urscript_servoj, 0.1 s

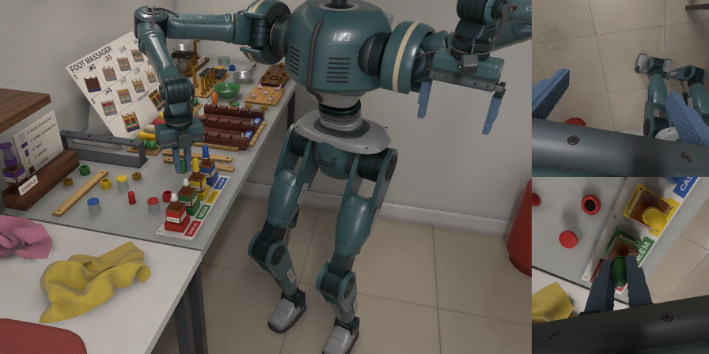R joints 100 43 -111 105 -87 76 -1, 449 -190 131, 0 -1 -100, -87 49 0, 14. L joints 16 119 5 114 125 -98 24, 305 397 373, 0 0 -100, 0 -100 0, 110. Torso joints 405. Base. Camera 1174 567 753, -70 -48 -53, -57 82 1
servoj([1.7463, 0.7579, -1.9289, 1.8324, -1.5101, 1.3198, -0.0193]) # right
rq_move(222) # right
servoj([0.2835, 2.0694, 0.0892, 1.9946, 2.1747, -1.7045, 0.4162]) # left
rq_move(0) # left
set_torso([0.405])
set_base([0.000, 0.000, 0.0000])

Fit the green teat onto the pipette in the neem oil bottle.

servoj([1.7365, 0.7141, -1.9170, 1.7939, -1.5031, 1.3189, -0.0127]) # right
rq_move(224) # right
set_base([0.000, 0.000, -0.0001])
